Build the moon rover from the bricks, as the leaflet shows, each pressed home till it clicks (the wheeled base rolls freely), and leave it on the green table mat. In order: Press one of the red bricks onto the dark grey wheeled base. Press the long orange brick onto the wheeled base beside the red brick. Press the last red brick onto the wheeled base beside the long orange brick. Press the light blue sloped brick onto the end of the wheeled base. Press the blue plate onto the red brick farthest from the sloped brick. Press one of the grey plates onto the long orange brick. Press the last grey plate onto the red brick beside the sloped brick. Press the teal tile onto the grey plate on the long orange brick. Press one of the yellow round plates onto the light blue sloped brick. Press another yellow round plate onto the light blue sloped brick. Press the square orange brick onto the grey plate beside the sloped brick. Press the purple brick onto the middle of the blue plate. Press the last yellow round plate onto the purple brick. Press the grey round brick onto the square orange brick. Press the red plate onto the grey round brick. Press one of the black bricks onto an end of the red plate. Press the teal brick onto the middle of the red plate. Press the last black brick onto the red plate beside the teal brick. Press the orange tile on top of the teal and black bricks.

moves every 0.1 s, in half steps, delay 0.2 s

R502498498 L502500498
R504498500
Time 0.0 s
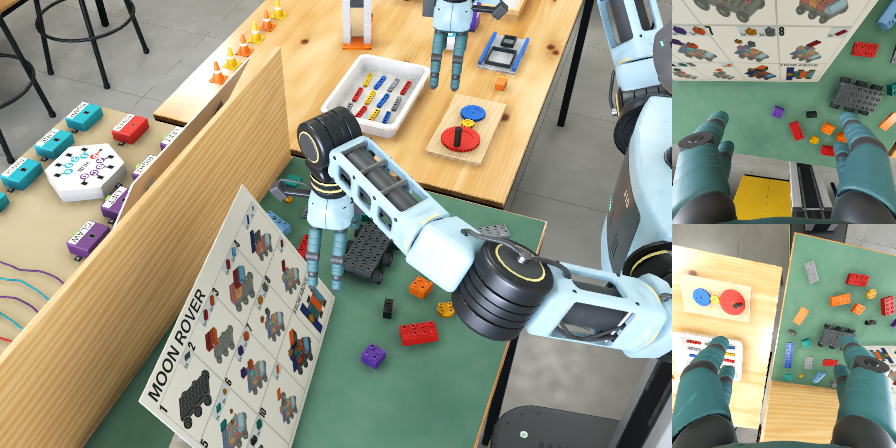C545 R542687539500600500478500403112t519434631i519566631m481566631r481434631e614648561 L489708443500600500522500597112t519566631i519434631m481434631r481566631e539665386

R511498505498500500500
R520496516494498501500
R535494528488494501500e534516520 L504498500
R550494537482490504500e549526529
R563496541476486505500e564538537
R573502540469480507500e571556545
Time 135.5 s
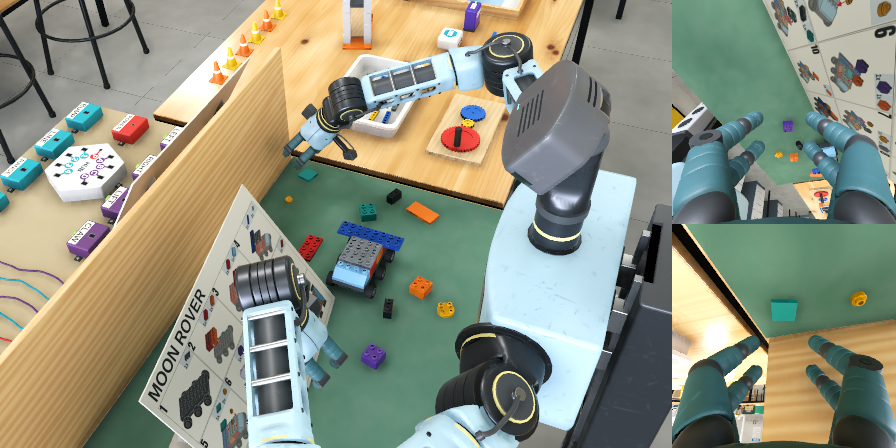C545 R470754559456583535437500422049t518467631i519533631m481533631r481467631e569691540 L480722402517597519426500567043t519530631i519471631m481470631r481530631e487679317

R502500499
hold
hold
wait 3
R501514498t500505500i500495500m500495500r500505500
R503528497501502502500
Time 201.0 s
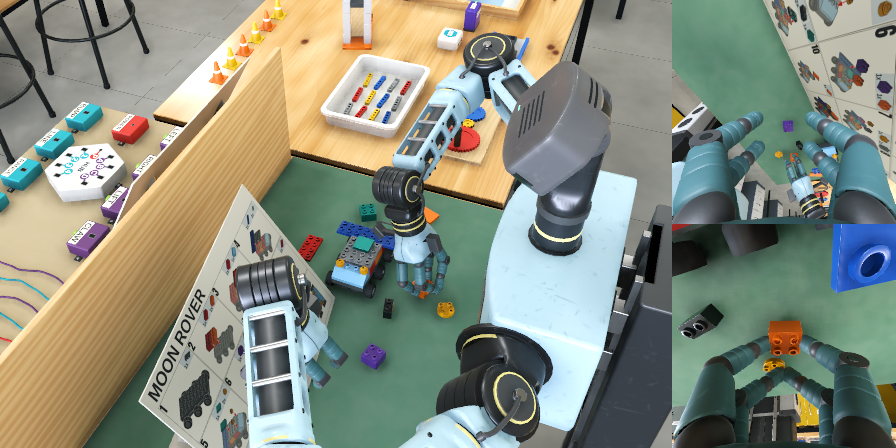C545 R531762470528594480560500580025t519481631i519522632m481504627r481494627e562689538 L480721402517597520426500567043t519530631i519471631m481470631r481530631e487679317

hold
R500478500501502502500
R494458502501508502500
R476440505500530500500
R459434508500552500500
R441436511500572500500
R431442514500582500500e520480503
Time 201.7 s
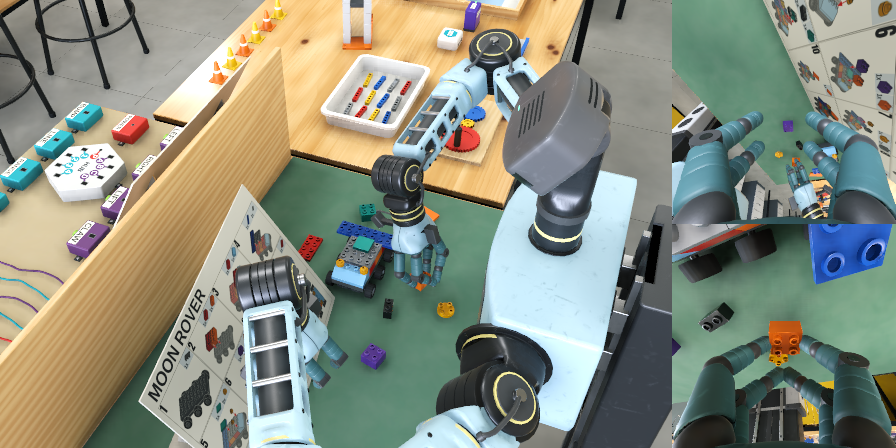C545 R528754471524594476571500571025t519481631i519522632m481504627r481494627e565686539 L480721402517597520426500567043t519530631i519471631m481470631r481530631e487679317

R425448516498586501500e515480500
R423450516498586501500e510478499
R423452516500586500500
R424450518500586500500
R425452520501588502500
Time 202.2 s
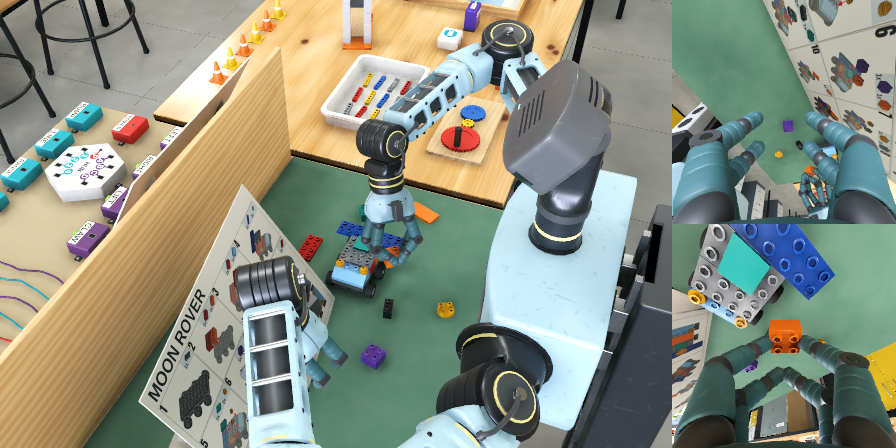C545 R512743474506594466598500518025t519481631i519522632m481504627r481494627e568682539 L480721402517597520426500567043t519530631i519471631m481470631r481530631e487679317

R427460522501584502500
R442492517501566502500
R462526511500546500500
R483548505
R494550502501510502500
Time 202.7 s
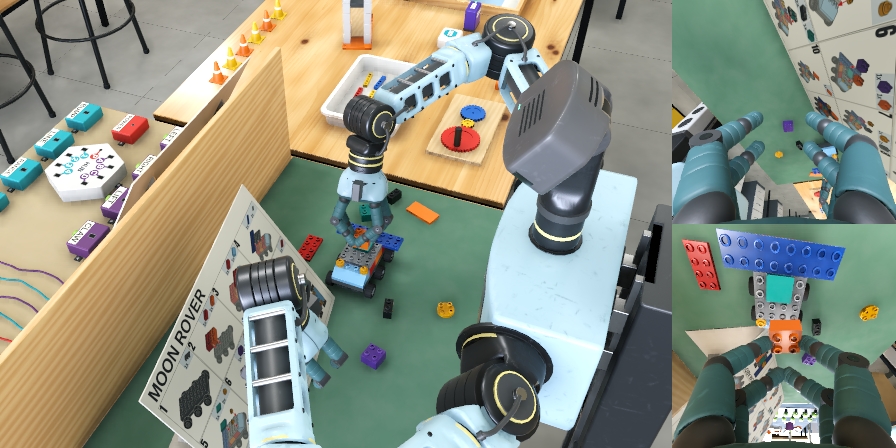C545 R498737478489594468594500467025t519481631i519522632m481504627r481494627e567680538 L480721402517597520426500567043t519530631i519471631m481470631r481530631e487679317

R500534500
hold
R504504499
hold
hold
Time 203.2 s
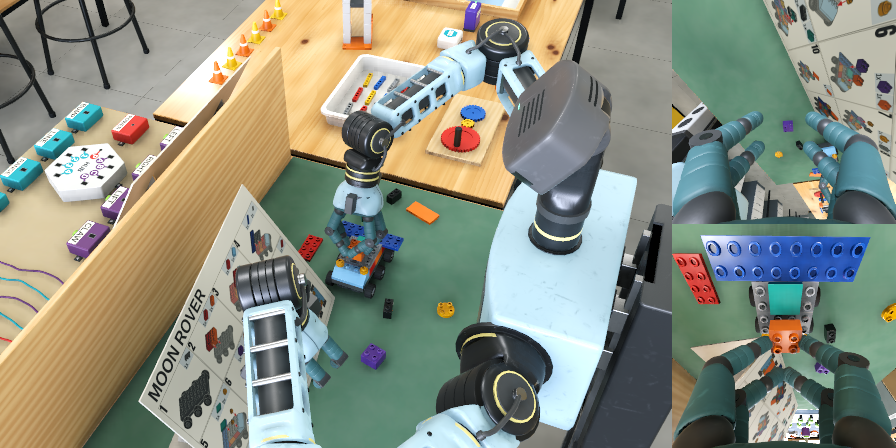C545 R496745478486594469592500460025t519481631i519522632m481504627r481494627e566682539 L480721402517597520426500567043t519530631i519471631m481470631r481530631e487679317

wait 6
R502502501499502498500
R501504502501502496500
R501508502
R501510502
R502508501e498496499
